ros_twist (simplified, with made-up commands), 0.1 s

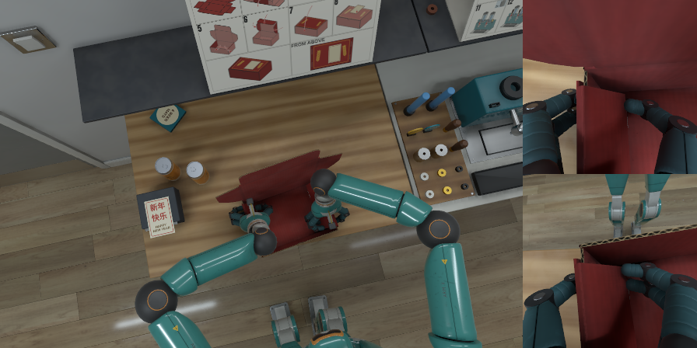R 455 -98 20, -48 -10 -87, -5 100 -8, 31, tips 0 -23 128, 12 22 130, -12 28 131. L 557 142 18, 49 11 -87, 4 -99 -10, 32, tips 0 27 130, 12 -24 129, -12 -21 129. Base. Camera 449 119 1193, 18 -3 -98, -20 -98 0

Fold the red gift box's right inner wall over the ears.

right_twist: {linear: {x: -0.001, y: 0.005, z: 0.010}, angular: {x: 0.46, y: 0.08, z: -0.26}}
right_gripper: {position: 0.016}
right_thumb: {thumb_x: 0.000, thumb_y: 0.000, thumb_z: 0.000}
right_index: {index_x: 0.000, index_y: 0.000, index_z: 0.000}
right_middle: {middle_x: 0.000, middle_y: 0.000, middle_z: 0.000}
left_twist: {linear: {x: 0.001, y: -0.006, z: 0.010}, angular: {x: -0.46, y: -0.09, z: -0.26}}
left_gripper: {position: 0.017}
left_thumb: {thumb_x: 0.000, thumb_y: 0.000, thumb_z: 0.000}
left_index: {index_x: 0.000, index_y: 0.000, index_z: 0.000}
left_middle: {middle_x: 0.000, middle_y: 0.000, middle_z: 0.000}
cmd_vel: {linear: {x: 0.000, y: 0.000}, angular: {z: 0.00}}
